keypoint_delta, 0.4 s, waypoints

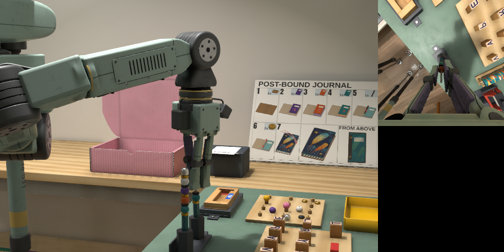R 12 244 986, 0 100 0, 63 0 -78, 12. Camera 369, 0 14 99, 100 0 0

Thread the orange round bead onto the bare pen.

R499507500491500512509500488
